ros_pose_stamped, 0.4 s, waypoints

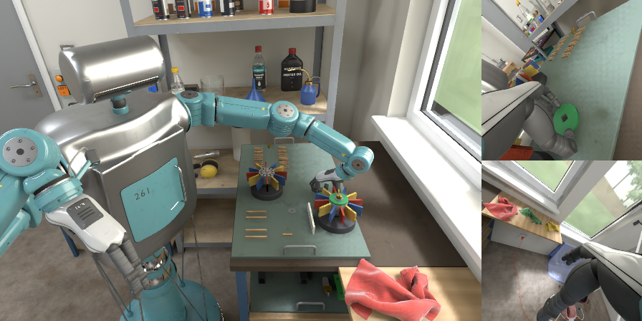R 391 -266 1138, 0 0 -100, 100 0 0, 96, tips 15 -12 123, 21 106 124, 4 106 125. L 463 479 820, 0 0 -100, 100 5 0, 32, tips 15 -15 112, 16 -78 112, 7 -45 64. Base. Camera 770 -412 1541, -52 68 -52, 81 58 -6
right_pose: {position: {x: 0.3906, y: -0.2660, z: 1.1385}, orientation: {x: -0.707, y: -0.707, z: 0.000, w: 0.000}}
right_gripper: {position: 0.0960}
right_thumb: {thumb_x: 0.0150, thumb_y: -0.0120, thumb_z: 0.1231}
right_index: {index_x: 0.0212, index_y: 0.1056, index_z: 0.1243}
right_middle: {middle_x: 0.0040, middle_y: 0.1063, middle_z: 0.1253}
left_pose: {position: {x: 0.4629, y: 0.4785, z: 0.8196}, orientation: {x: -0.690, y: -0.724, z: 0.000, w: 0.001}}
left_gripper: {position: 0.0316}
left_thumb: {thumb_x: 0.0155, thumb_y: -0.0146, thumb_z: 0.1119}
left_index: {index_x: 0.0162, index_y: -0.0779, index_z: 0.1123}
left_middle: {middle_x: 0.0067, middle_y: -0.0445, middle_z: 0.0640}
base: {forward: 0.0000, left: 0.0000, turn_left: 0.000}

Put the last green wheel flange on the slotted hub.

right_pose: {position: {x: 0.3903, y: -0.2663, z: 1.1389}, orientation: {x: -0.707, y: -0.707, z: 0.000, w: 0.000}}
left_pose: {position: {x: 0.4505, y: 0.4735, z: 0.8577}, orientation: {x: -0.690, y: -0.724, z: 0.000, w: 0.001}}
left_gripper: {position: 0.0164}
left_thumb: {thumb_x: 0.0174, thumb_y: -0.0367, thumb_z: 0.1059}
left_index: {index_x: 0.0183, index_y: -0.0598, index_z: 0.1066}
left_middle: {middle_x: 0.0067, middle_y: -0.0445, middle_z: 0.0637}
base: {forward: 0.0001, left: 0.0001, turn_left: 0.000}
